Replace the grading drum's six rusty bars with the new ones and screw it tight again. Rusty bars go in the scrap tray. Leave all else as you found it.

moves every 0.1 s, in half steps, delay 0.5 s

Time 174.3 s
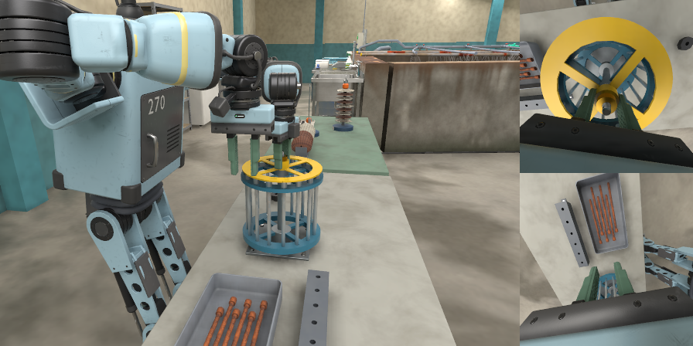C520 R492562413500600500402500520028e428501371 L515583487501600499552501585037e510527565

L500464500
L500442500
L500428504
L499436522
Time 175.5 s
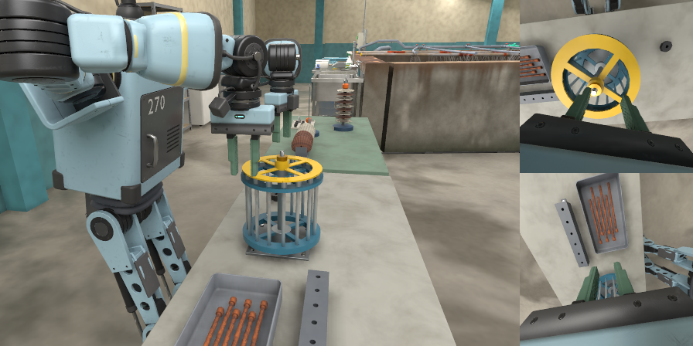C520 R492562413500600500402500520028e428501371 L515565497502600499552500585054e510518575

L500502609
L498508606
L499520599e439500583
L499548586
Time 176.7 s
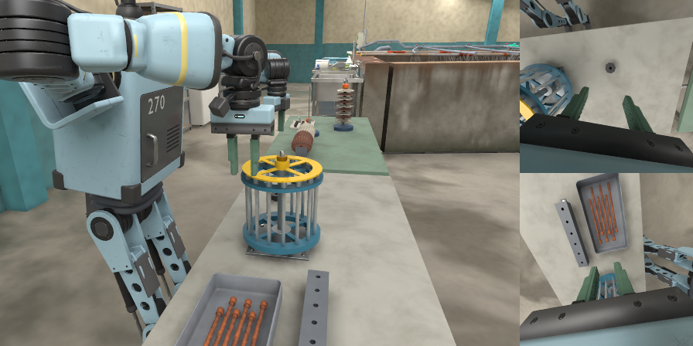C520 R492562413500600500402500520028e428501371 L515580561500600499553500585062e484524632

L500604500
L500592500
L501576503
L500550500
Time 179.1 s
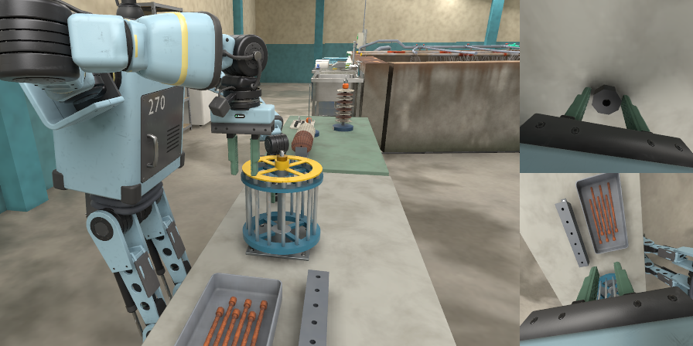C520 R492562413500600500402500520028e428501371 L515643563501600499552501585055e484549623

hold
L500486500
L498466499e502478508
L501436498
L501412498
L498402495500496500500
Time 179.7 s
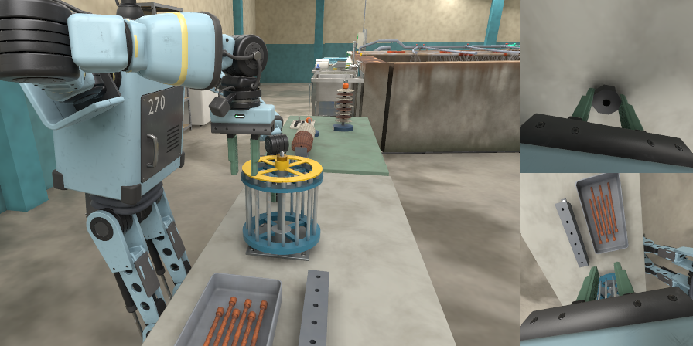C520 R492562413500600500402500520028e428501371 L515643563501600499552501585042e484549623

L500398487500492500500
L501398478499486502500
L502402467499480502500e517466493
L502410454502472501500
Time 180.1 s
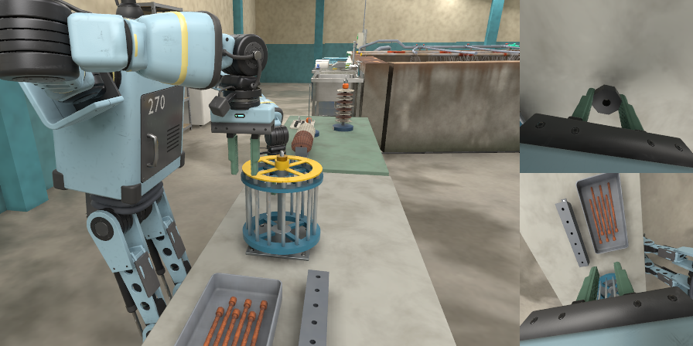C520 R492562413500600500402500520028e428501371 L515633563501600499552500585042e484545626

L501418439502464501500
L501430426500454500500
L502440415500448500500
L503446411500446500500
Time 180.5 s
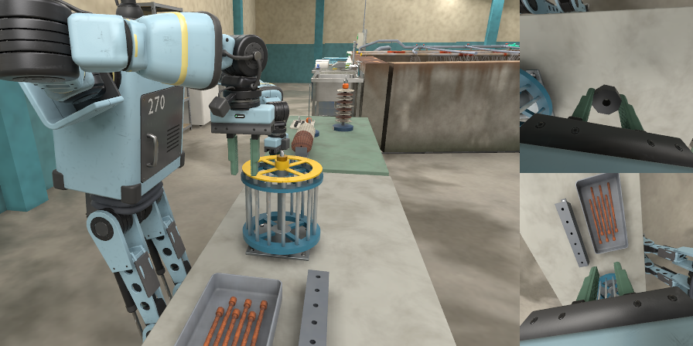C520 R492562413500600500402500520028e428501371 L515610560501600498545501589042e484537629

L502448408500444500500e549490422
L502450408500442500500e546486418
L502450408500442500500e541486415
L502450408500442500500e535486414
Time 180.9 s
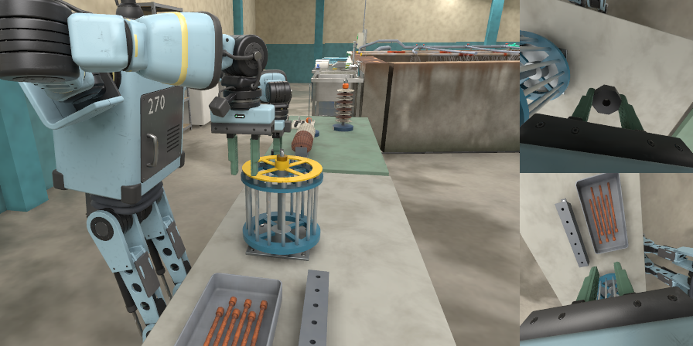C520 R492562413500600500402500520028e428501371 L515593545501600499516501599042e491532622

L503448409498442499500e527482412
L501448410498442499500e522478412
L502450412500444500500
L501454417500448500500
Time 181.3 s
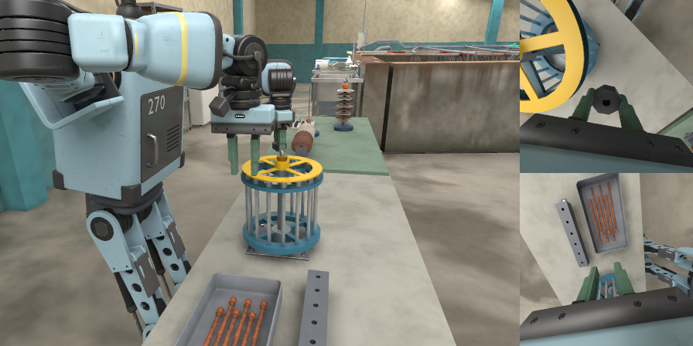C520 R492562413500600500402500520028e428501371 L516582525501600500473501596042e502531605

L501458426500454500500
L502476446500466500500
L499494468498480499500
L500508487498490499500
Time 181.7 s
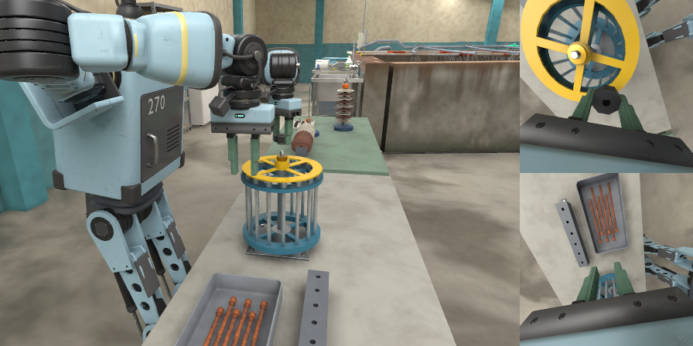C520 R492562413500600500402500520028e428501371 L516570505501600499435501576042e509527585

L502514496
hold
hold
hold
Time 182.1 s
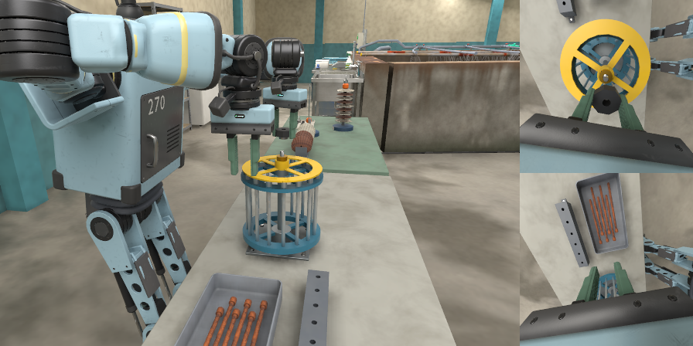C520 R492562413500600500402500520028e428501371 L516564491500600500415500553042e510522568

hold
hold
L497508496
L494514490503500499500
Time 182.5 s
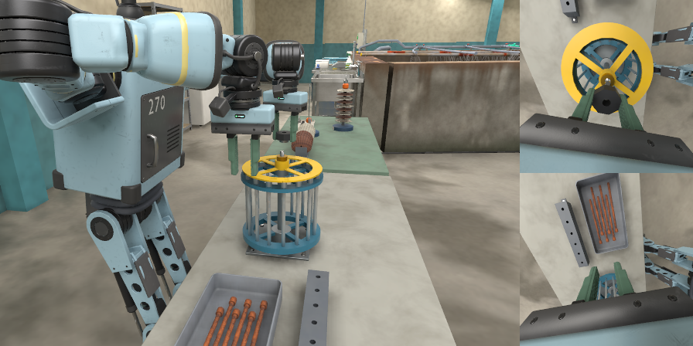C520 R492562413500600500402500520028e428501371 L516565490500600499414501550042e510524567

L491518486
L493520487
L495520493
L499516497
L500516500
L500518500
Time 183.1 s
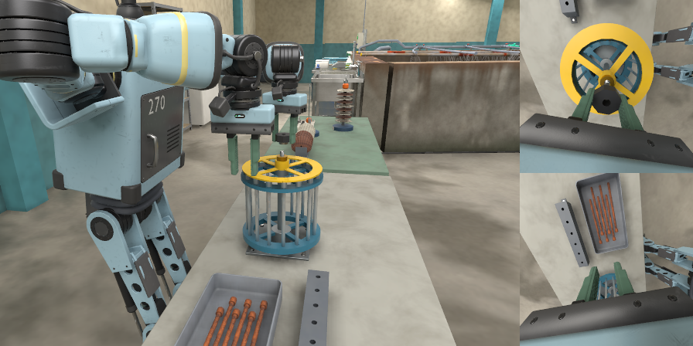C520 R492562413500600500402500520028e428501371 L516567489501600500414501550042e510524566

hold
L500504500
hold
hold
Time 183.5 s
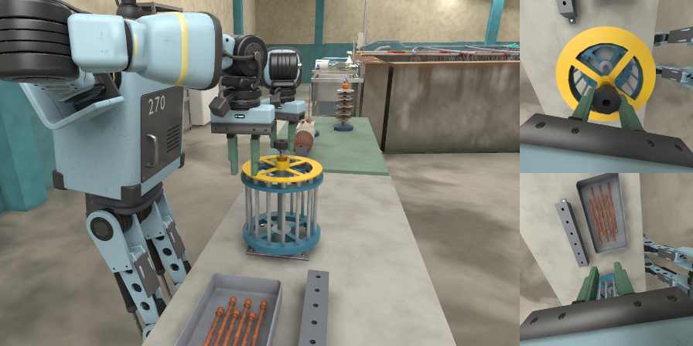C520 R492562413500600500402500520028e428501371 L515571487501600500414501550042e510526564

L500504500500534500500
L500504500499572502500e502490501
L500504500499596502500
L500504500499610502500
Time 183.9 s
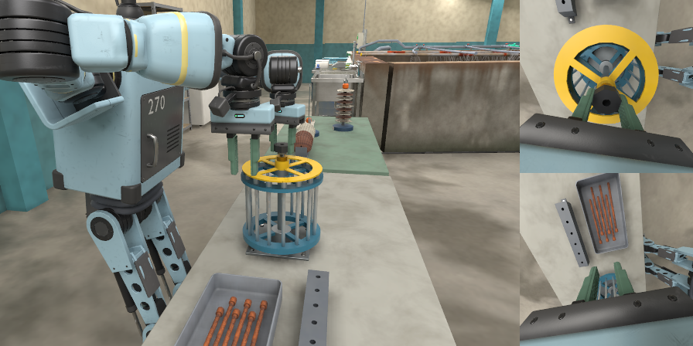C520 R492562413500600500402500520028e428501371 L515573487501600500414501550042e510528564

L498504499499616502500
L498504499499618502500e501492503
L499502502501618503500
L499502502501618503500
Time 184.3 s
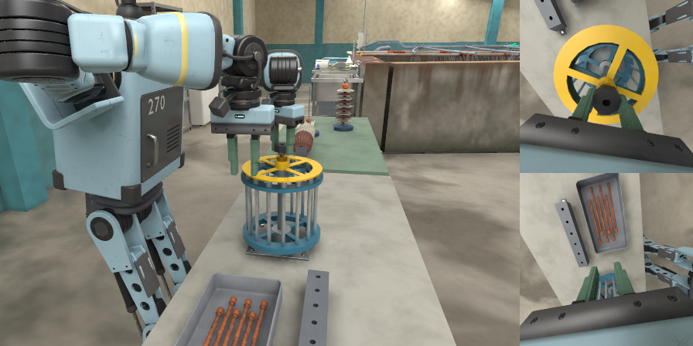C520 R492562413500600500402500520028e428501371 L515573487501600500436501577042e510527565

L499502502501618503500
L499502502501618503500e500492500
L499502502501616503500
L499502502501616503500
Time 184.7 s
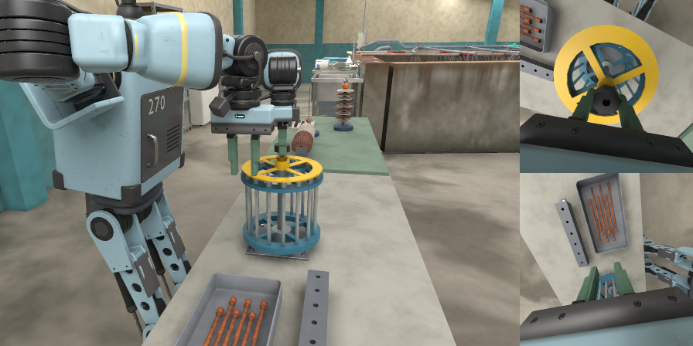C520 R492562413500600500402500520028e428501371 L515573487502600499518500598042e510525565

L500502504503616504500e500494500
L501502503504616502500
L501502503502616501500
L501502503502616501500e501494498
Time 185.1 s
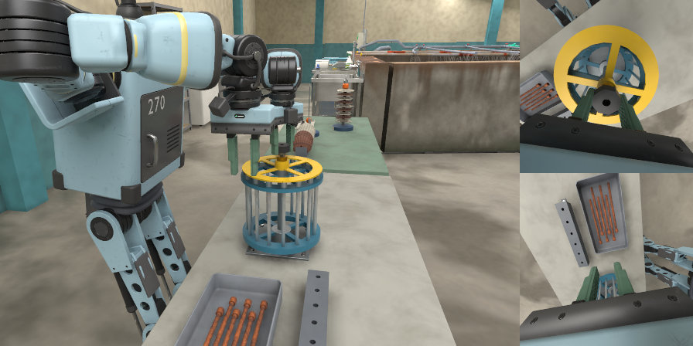C520 R492562413500600500402500520028e428501371 L515573487502600498588499548042e510524565

L503502504502618501500
L503502504502616501500
L503502504502616501500
L504502502502616501500e500492496
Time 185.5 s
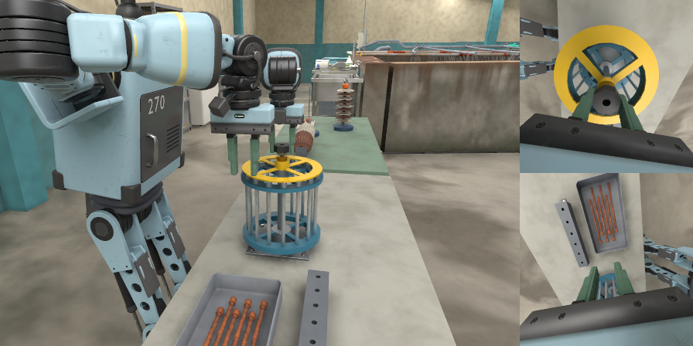C520 R492562413500600500402500520028e428501371 L514573487501600498593498463042e510523565

L504502502502616501500
L504502502502616501500
L504502502502616501500e500494496
L504502500500614500500
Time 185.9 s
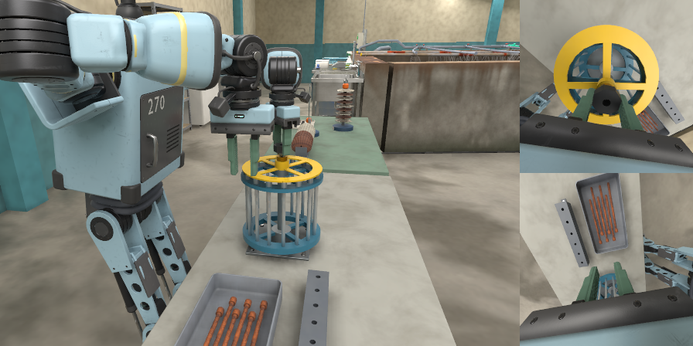C520 R491562413500600500402500520028e428501371 L514573487500600498530498405042e510522566

L503502499500602500500
L503502499500584500500
L503502499500550500500
hold
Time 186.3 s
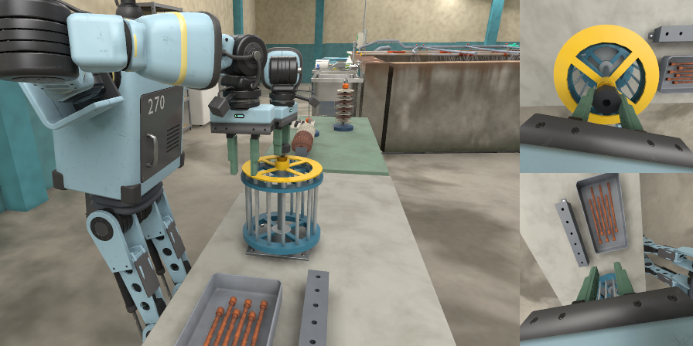C520 R491562413500600500402500520028e428501371 L514574487500600499445499416042e510521566

hold
hold
L500500500500500500500
hold
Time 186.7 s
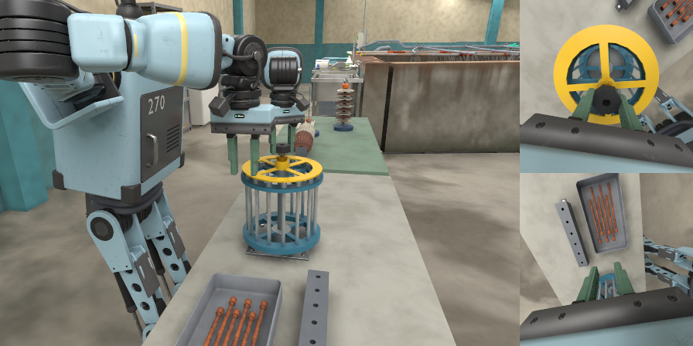C520 R492562413500600500402500520028e428501371 L514574487500600499404500471042e510521565

hold
hold
L500500500500500500511
hold
hold
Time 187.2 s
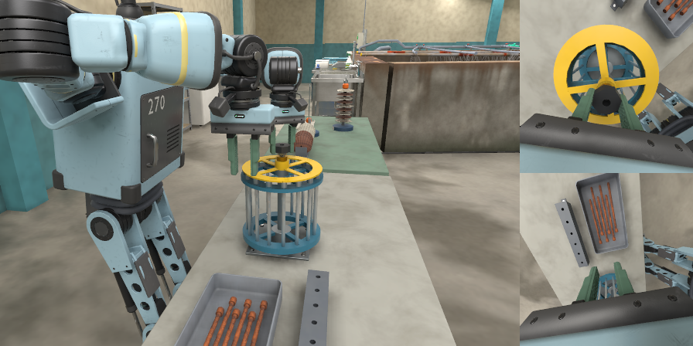C520 R492562413500600500402500520028e428501371 L514574487500600499403500475042e510521565

hold
L501500498500486500500
L501502498501454498500
L501502498501422498500
L500502500500400500500
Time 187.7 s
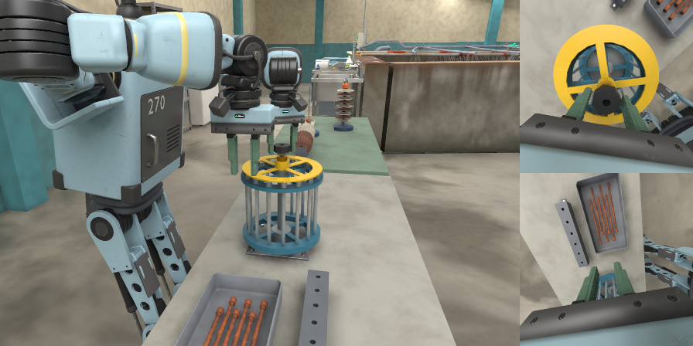C520 R492562413500600500402500520028e428501371 L514574488500600499403500475053e510521565

L500500500500388500500e500502500
L499500502502384501500
L500500500500384500500
L500502500501384498500
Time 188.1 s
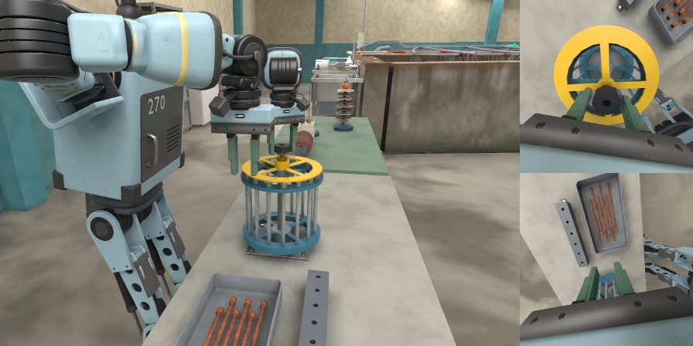C520 R492562413500600500402500520028e428501371 L514574487501600499409500459053e510521565

L500500500501384498500e500500500
L500500500500384500500
L500500500500384500500
L500500500500384500500
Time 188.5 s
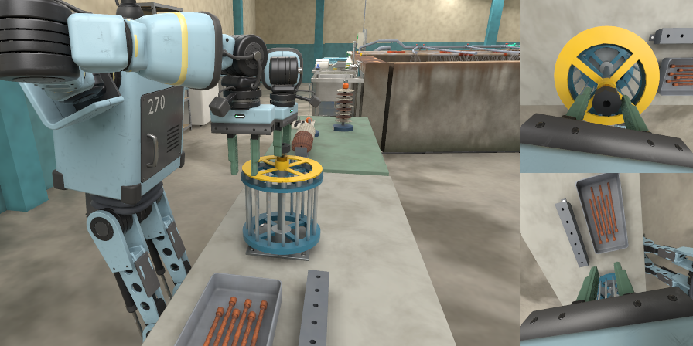C520 R492562413500600500402500520028e428501371 L515574487500600499467500406053e510522565

L500500500501384498500e501500498
L500502500503384499500
L500500500500384500500
L500500500500384500500
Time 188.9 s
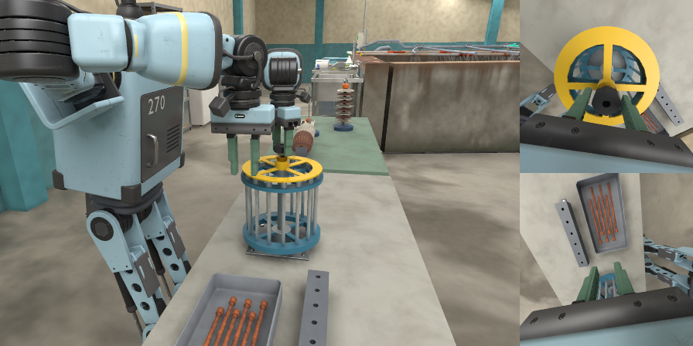C520 R492562413500600500402500520028e428501371 L514574487500600499551499414053e510523565

L500502500500384500500
L500500500501382498500e498502499
L500500500501384498500
L500500500500384500500
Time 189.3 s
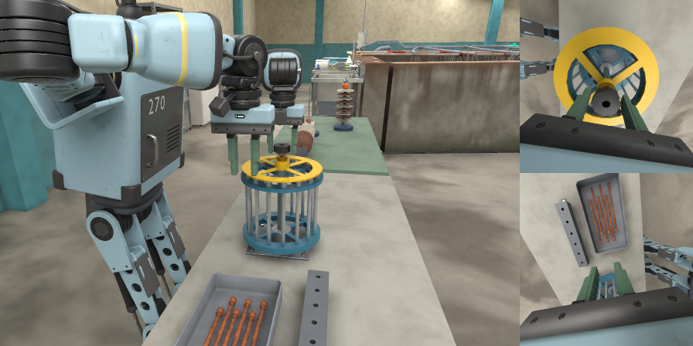C520 R492562413500600500402500520028e428501371 L515574487501600500599499485053e510524565

L500502500500384500500
L500500500501384498500e501506498
L500500500501384498500
L500500500500384500500
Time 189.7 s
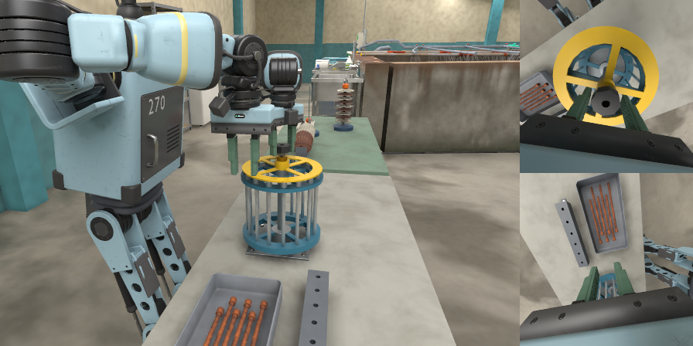C520 R492562413500600500402500520028e428501371 L515574487501600499573500568053e510526565

L500498500500388500500
L500500500500402500500e498504499
L500502500501426498500
L500500500501462498500
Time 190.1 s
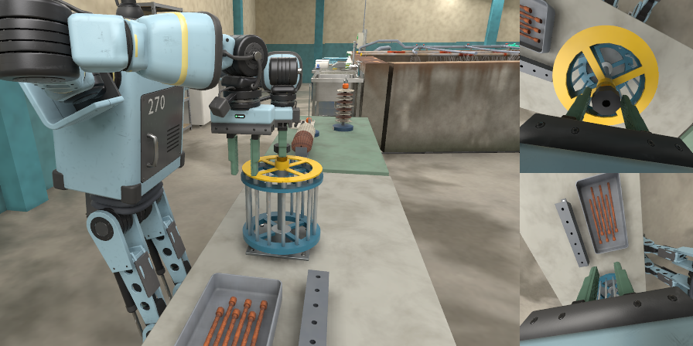C520 R492562413500600500402500520028e428501371 L515574487501600500494500600053e510528564

hold
hold
L500500500500500500477
hold
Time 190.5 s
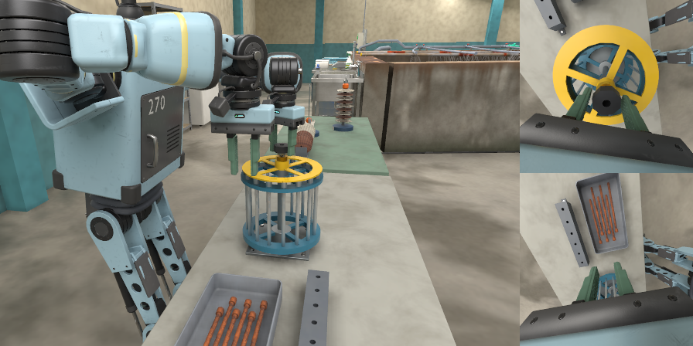C520 R492562413500600500402500520028e428501371 L515574487500600500423500564053e509530564

hold
hold
L500500500500504500500
L500500500500530500500
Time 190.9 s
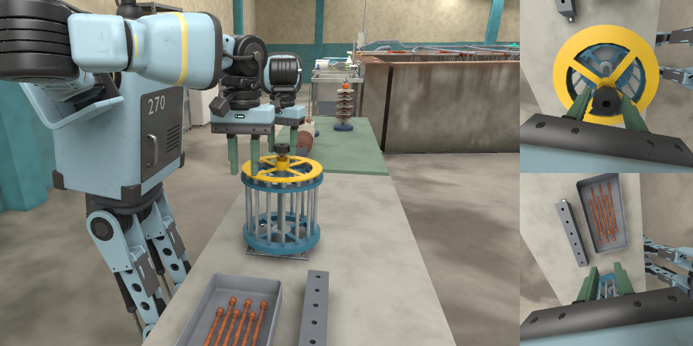C520 R492562413500600500402500520028e428501371 L515574487501600500413501550053e509530564

L500500500499562502500
L500500500499588502500
L500500500499606502500e503488504
L500500500499616502500
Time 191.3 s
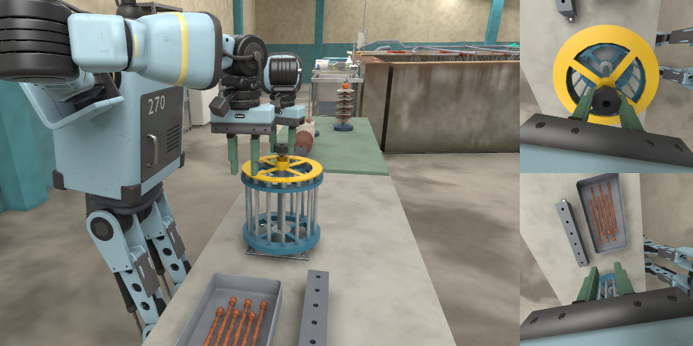C520 R492562413500600500402500520028e428501371 L515574487501600500413501550042e509530564

L500500500501616503500
L499500502500616504500
L499500502500616504500e501488503
L499500502501616503500
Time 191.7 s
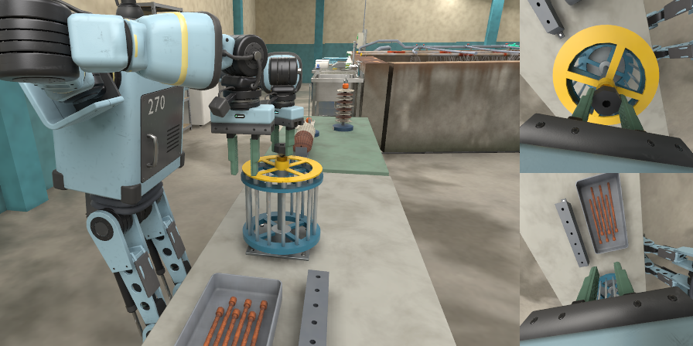C520 R492562413500600500402500520028e428501371 L515574487501600500441501581042e509529564

L499500502501616503500
L499500502501616503500
L501500503501618503500e501490498
L501500503501618503500
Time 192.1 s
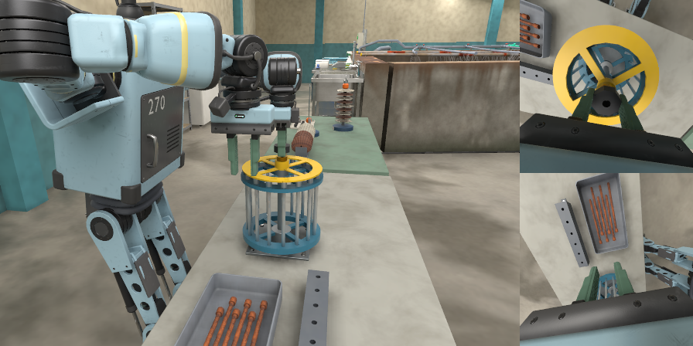C520 R492562413500600500402500520028e428501371 L515574487502600499524500597042e510528565

L501500503503616504500
L501500503503616504500
L501500503501616503500e501488498
L501500503501616503500
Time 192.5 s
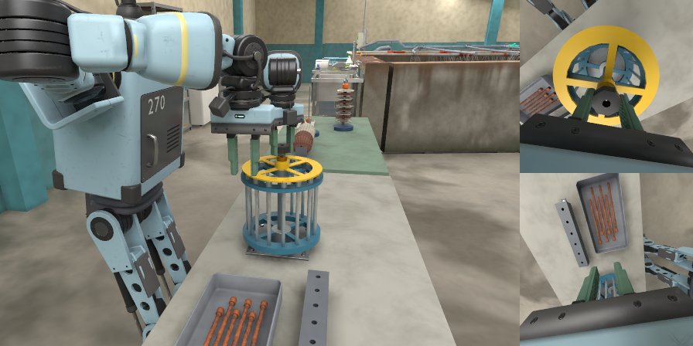C520 R492562413500600500402500520028e428501371 L515574487501600499590499543042e510526565

L501500503501616503500
L502500501502616501500
L502498501504616502500
L502498501504616502500e502490496
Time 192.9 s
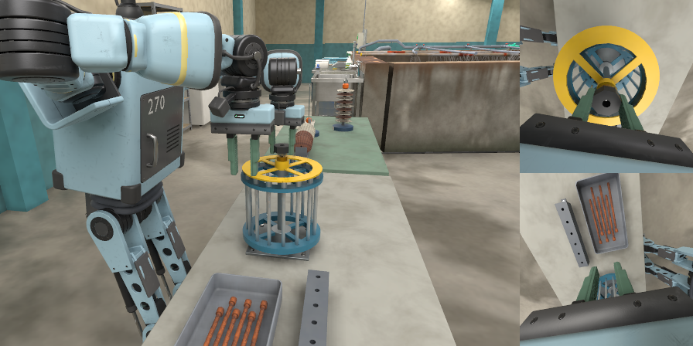C520 R492562413500600500402500520028e428501371 L514574487501600499590498457042e510525565

L502498501502616501500
L502498501502618501500
L502498501502616501500e499490497
L502498501502604501500
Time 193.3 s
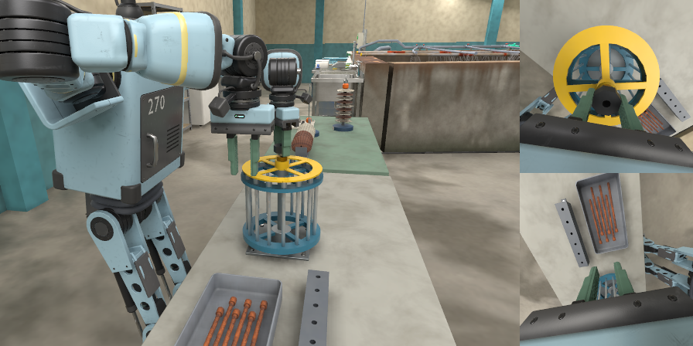C520 R492562413500600500402500520028e428501371 L514574487501600499524498403042e510523565

L502498501502590501500
L502498501502558501500
hold
hold
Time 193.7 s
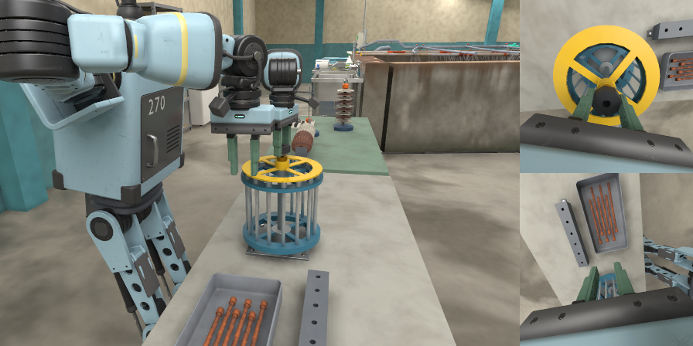C520 R492562413500600500402500520028e428501371 L514574487501600499440499420042e510522565

L502498501502500501511
hold
hold
hold
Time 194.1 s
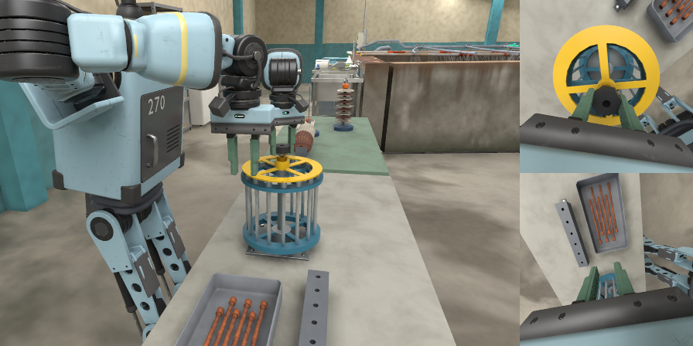C520 R492562413500600500402500520028e428501371 L514574487501600499404500472042e510522565

L498500499500498500500
L498500499501472498500
L500500500501436498500
L500500500500410500500e500498500
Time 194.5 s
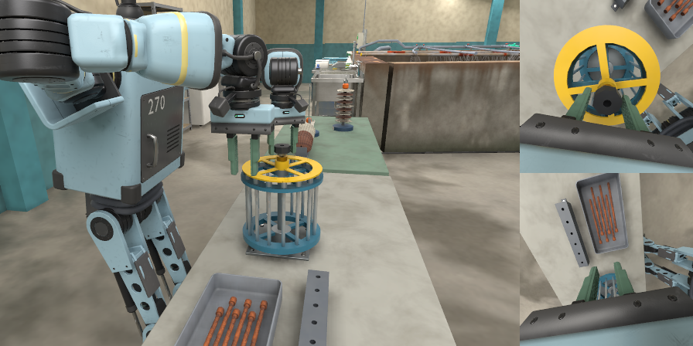C520 R492562413500600500402500520028e428501371 L515574487500600499403500474053e510521565

L500502500500394500500
L500500500501386498500
L500500500501384498500
L500500500500384500500e500502500
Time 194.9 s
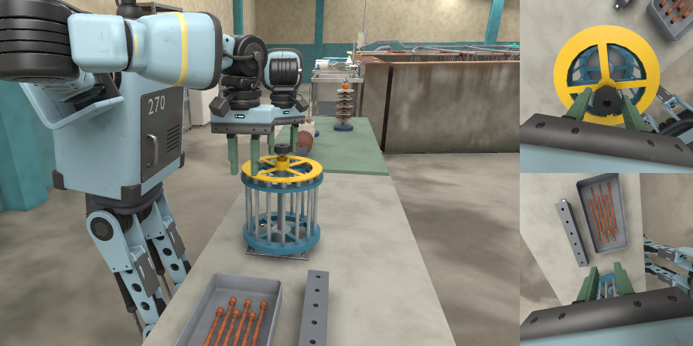C520 R492562413500600500402500520028e428501371 L515574487501600500406501466053e510522565

L500502500500384500500
L500500500501382498500
L498500499501384498500
L500500500500384500500e500502500
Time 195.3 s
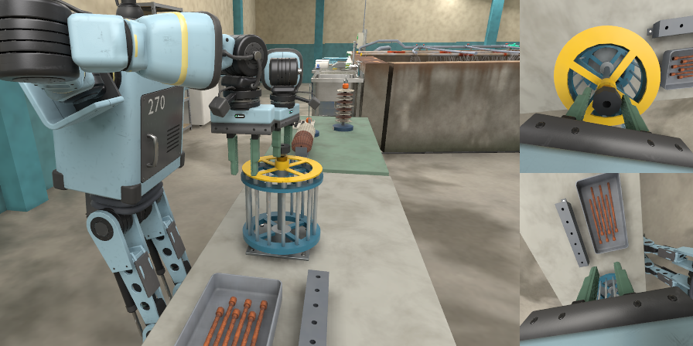C520 R492562413500600500402500520028e428501371 L515574487501600500456500410053e510522565

L500500500500384500500
L500500500501384498500
L500500500501384498500
L500500500500384500500
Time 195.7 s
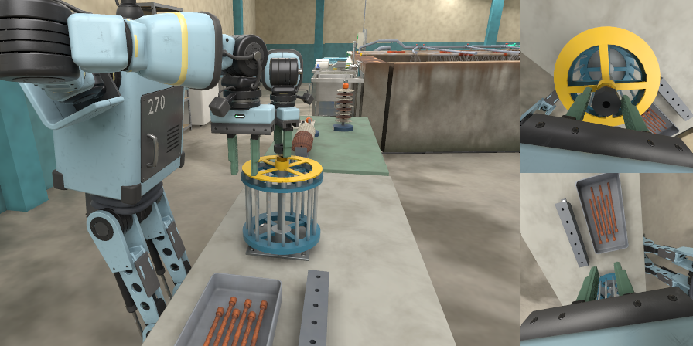C520 R492562413500600500402500520028e428501371 L515574487501600500542500409053e510523565

L500500500500382500500e500502500
L500500500501384498500
L500500500501384498500
L500500500500384500500
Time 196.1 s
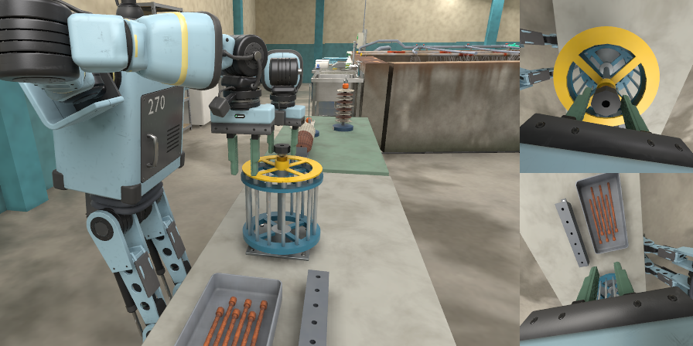C520 R492562413500600500402500520028e428501371 L515574487501600500597499475053e510524565

L500500500500384500500
L499500502501384498500e498504499
L500500500501384498500
L500500500501384498500
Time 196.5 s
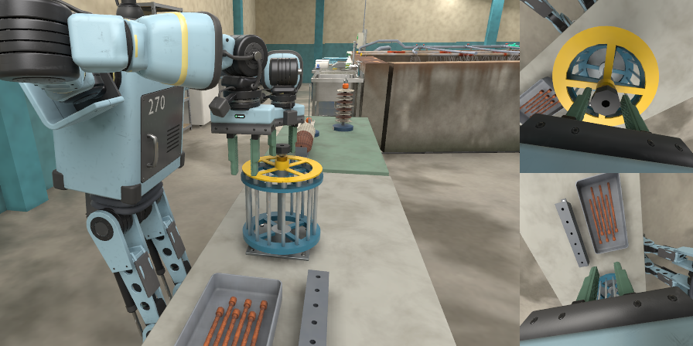C520 R492562413500600500402500520028e428501371 L515574487501600500581500559053e510525565

L500502500500384500500
L500500500500394500500e500506500
L500500500501410498500
L500500500501444498500
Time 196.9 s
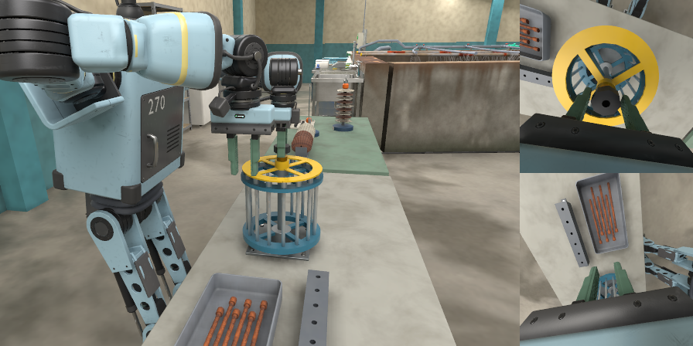C520 R492562413500600500402500520028e428501371 L515574487501600500505500600053e510528565

L498500499500480500500
hold
hold
L502500501500500500477
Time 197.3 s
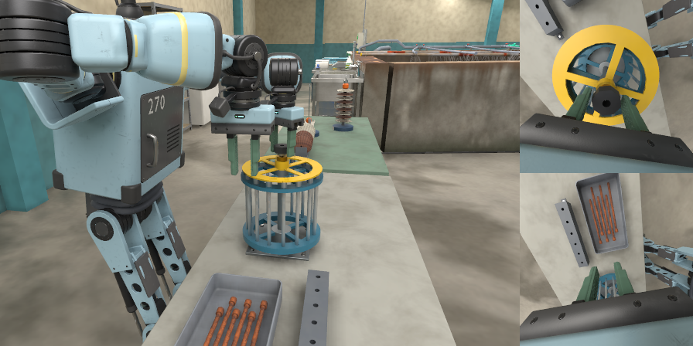C520 R492562413500600500402500520028e428501371 L515574487500600500428500570053e509530564

hold
hold
hold
L500500500500502500500
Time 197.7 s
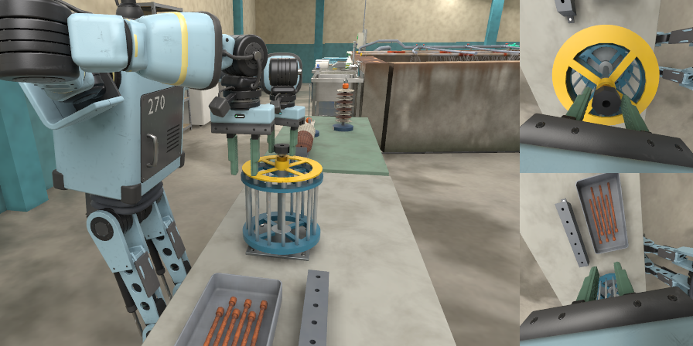C520 R492562413500600500402500520028e428501371 L514574487500600500413500550053e509530564

L500500500500528500500
L500500500500562500500
L500500500499590502500
L500500500499608502500e503486504
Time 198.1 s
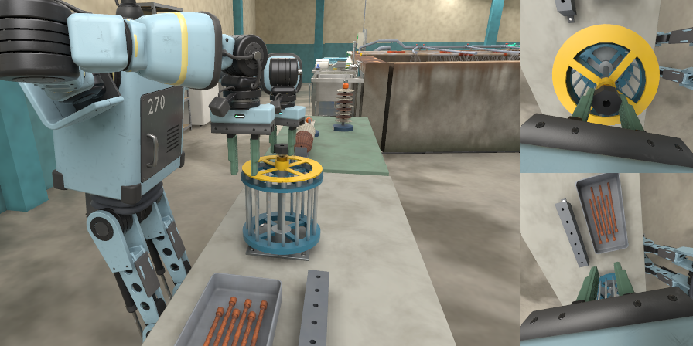C520 R492562413500600500402500520028e428501371 L515574487500600500413500550042e509530564

L500500500499616502500
L500500500499616502500
L499500502500616504500
L499500502500616504500e502490501
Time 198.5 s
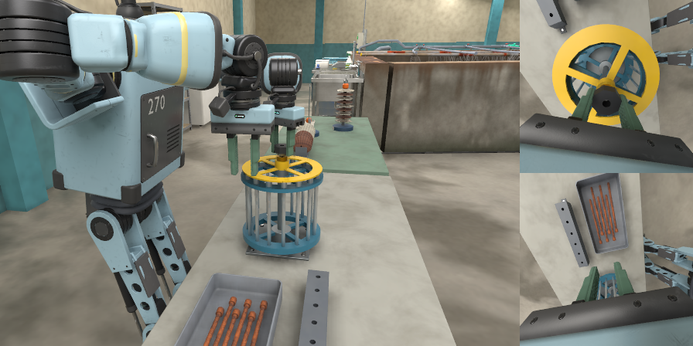C520 R492562413500600500402500520028e428501371 L515574487501600500433501574042e509530564

L499500502501616503500
L499498502501616503500
L499498502501616503500
L499498502501616503500e500488500
